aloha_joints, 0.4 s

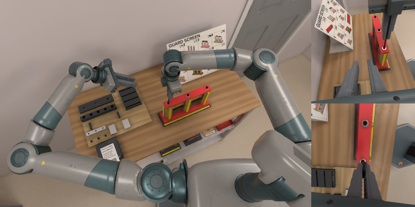R joints 97 -7 -86 88 -83 94 -14, 492 182 276, -1 0 -100, -95 -32 1, 5. L joints 93 84 -80 114 -58 65 -39, 523 360 353, 29 -64 -71, -91 -41 0, 22. Torso joints 793. Base. Camera 24 229 1084, 46 3 -89, 1 -100 -3
[1.626, 1.470, -1.401, 1.994, -1.009, 1.132, -0.674, 0.17, 1.690, -0.115, -1.495, 1.540, -1.451, 1.634, -0.239, 0.04, 0.793, 0.000, 0.000, 0.000]

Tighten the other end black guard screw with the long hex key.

[1.627, 1.471, -1.400, 1.995, -1.009, 1.132, -0.672, 0.17, 1.697, -0.118, -1.511, 1.542, -1.441, 1.624, 0.075, 0.00, 0.792, 0.000, 0.000, 0.000]
